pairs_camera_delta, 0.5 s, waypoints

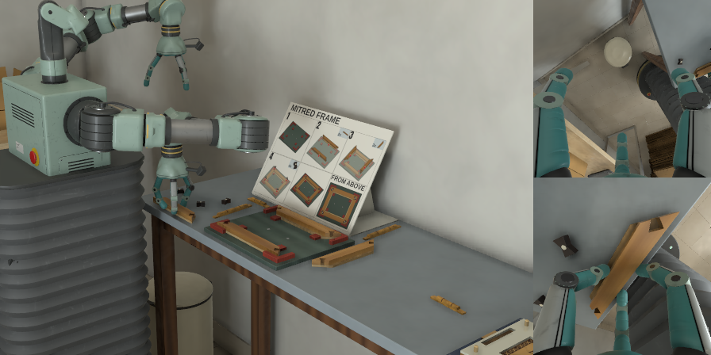R -262 79 2228, 0 95 32, -79 20 -59, 43, tips 0 -29 147, 26 15 147, -26 15 147. L -302 -307 2524, -1 95 32, 61 26 -75, 142, tips 0 82 147, 71 -41 147, -71 -41 147. Base. Camera 816, 1 -95 -32

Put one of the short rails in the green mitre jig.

R: position x=+0 y=+0 z=+0 grip=-7 thumb thumb_x=+0 thumb_y=+1 thumb_z=+0 index index_x=-8 index_y=-5 index_z=-1 middle middle_x=+1 middle_y=+0 middle_z=-1 | L: position x=+0 y=+0 z=+0 | base forward=+0 left=+0 turn_left=+0.0
